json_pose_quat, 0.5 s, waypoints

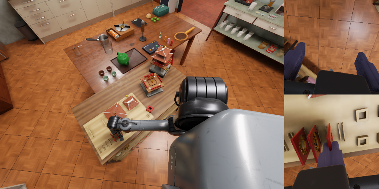R 375 -222 899, 2 -2 -100, -66 -75 0, 4. L 321 480 1028, 0 0 -100, 0 -100 0, 94. Base. Head -80 60. Camera 172 -65 1772, 9 -49 -87, -98 -18 0
{"right": {"position": [0.375, -0.222, 0.899], "rotation": [0.005, 0.936, -0.351, 0.012], "gripper": 0.004}, "left": {"position": [0.321, 0.480, 1.028], "rotation": [0.000, 1.000, 0.000, 0.000], "gripper": 0.094}, "base": [0.000, 0.000, 0.000], "head": [-1.390, 1.049]}

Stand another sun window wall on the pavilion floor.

{"right": {"position": [0.313, -0.388, 0.964], "rotation": [0.123, 0.904, -0.388, 0.132], "gripper": 0.000}, "left": {"position": [0.320, 0.480, 1.028]}, "head": [-1.388, 1.050]}
